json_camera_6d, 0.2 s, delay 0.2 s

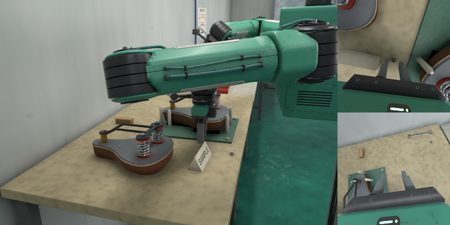R 100 -182 1279, -55 70 46, 36 -30 88, 46. L 111 84 966, 3 95 31, 30 -30 90, 30. Base. Camera 414, -3 -95 -31
{"right": {"position": [0.100, -0.182, 1.279], "rotation": [-0.757, -0.648, 0.088, 0.360, -0.300, 0.884], "gripper": 0.046}, "left": {"position": [0.111, 0.084, 0.966], "rotation": [-0.952, -0.063, 0.298, 0.303, -0.302, 0.904], "gripper": 0.030}, "base": [0.000, 0.000, 0.000]}

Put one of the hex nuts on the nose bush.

{"right": {"position": [0.099, -0.182, 1.279], "rotation": [-0.757, -0.648, 0.088, 0.360, -0.300, 0.884], "gripper": 0.046}, "left": {"position": [0.111, 0.102, 0.971], "rotation": [-0.955, -0.059, 0.291, 0.295, -0.302, 0.907], "gripper": 0.030}, "base": [0.000, 0.000, 0.000]}
